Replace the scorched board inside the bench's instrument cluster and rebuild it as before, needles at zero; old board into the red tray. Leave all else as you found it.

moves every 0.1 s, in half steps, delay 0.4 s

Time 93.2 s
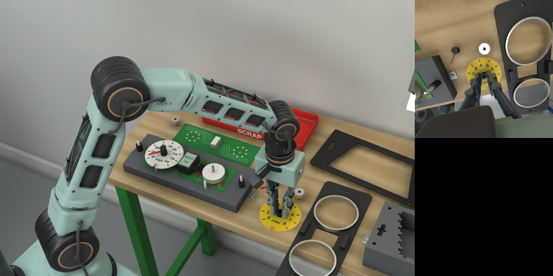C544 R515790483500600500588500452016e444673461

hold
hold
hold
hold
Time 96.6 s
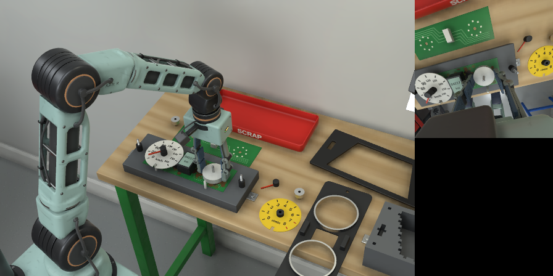C544 R476782510500600500588500452055e423665460

R500464500
R500450500
R504448501
R524458501
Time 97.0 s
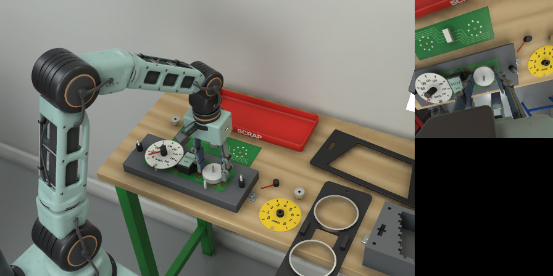C544 R476782510499600500588501452054e423665460

R550478500
R578496502500500500500
R594508504
R600516503
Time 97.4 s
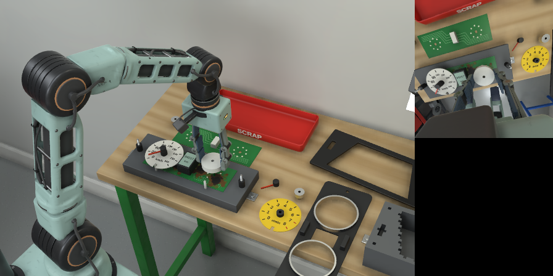C544 R477771510500600500588500452054e420664456

R600522503
R600530505
R596538504
R588548503
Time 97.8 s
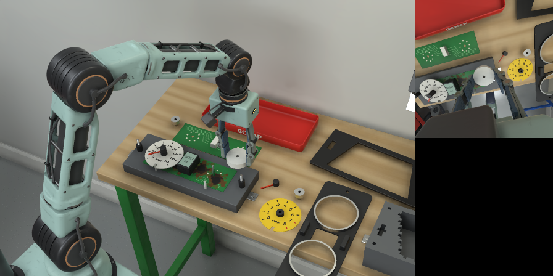C544 R495771511499600500588501452054e428667462

R578556502
R554554503
R528548502
R510532501
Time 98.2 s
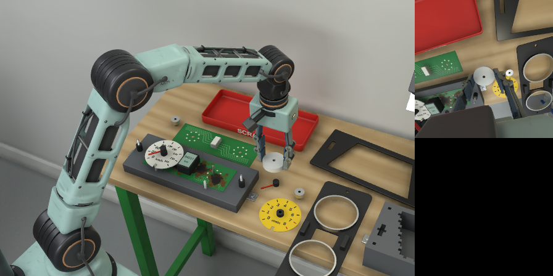C544 R516778512499600500588501452054e444676470

R500518500
R498508500
hold
hold
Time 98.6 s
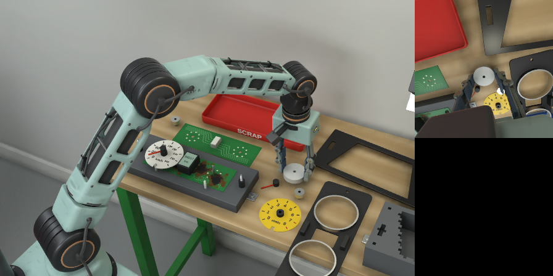C544 R527789512499600500588501452054e455685474

R500502500500500500513
R500500500
hold
hold
hold
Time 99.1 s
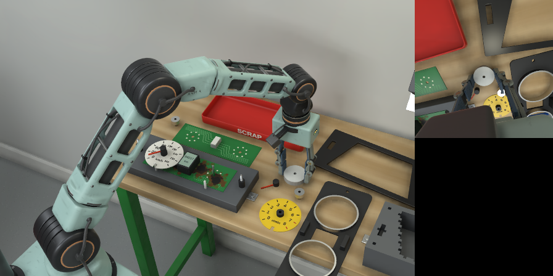C544 R527790512500600500588500452054e456685474

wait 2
R498480502500502500500
R492458503500506500464
R465444508500514500500
R434446512500522500500
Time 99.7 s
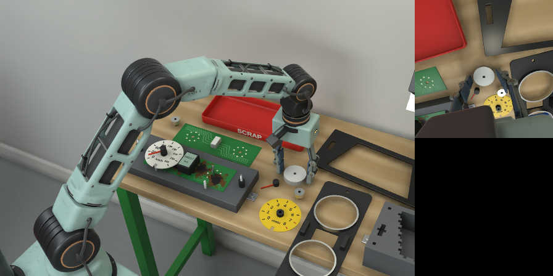C544 R527790512500600500588500452068e456685474

R413452515498526500500
R403460518498526500500
R399470519500526500500
R399474519500524502500
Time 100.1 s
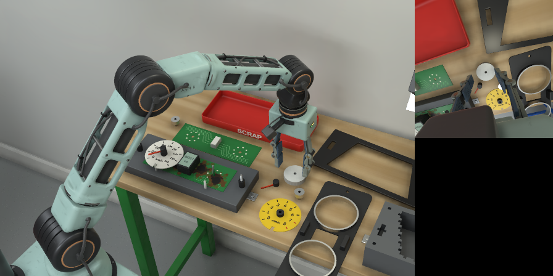C544 R523783513500600501585501447056e451681473

R399478519500522502500
R396482521500524502500
R395484521500524502500
R395486521500524502500
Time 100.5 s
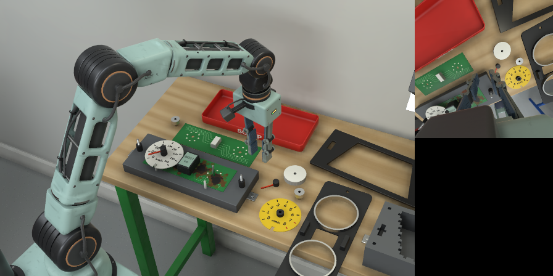C544 R503774517501600500573499432031e435671469

R397490519500524502500
R396492521500524502500
R396496521500526502500
R401502520500528502500
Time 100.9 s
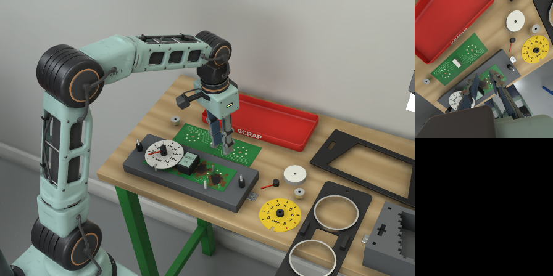C544 R480769521501600500560500420032e422666463

R426508515500524502500
R455514508500520502500
R479512503
R494508501
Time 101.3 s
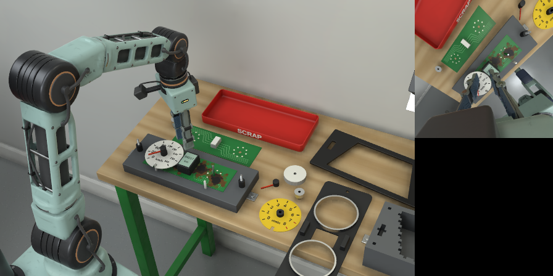C544 R457768525501600500543500410031e413663457

hold
hold
R502500500
hold
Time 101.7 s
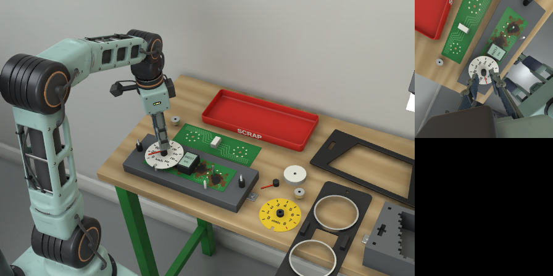C544 R445770528500600500530500405032e411662456

hold
hold
R498516500500502500500
R498530500500504500500
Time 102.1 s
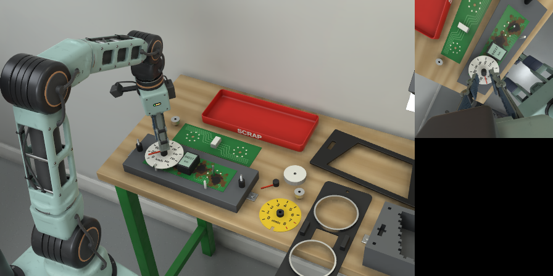C544 R445770528500600500530500405031e411663456

R498528500
R500516500
hold
hold
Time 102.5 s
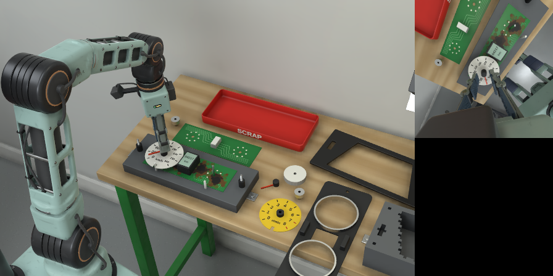C544 R445774528500600500529500404032e412663457

R500500500500500500475
hold
hold
hold
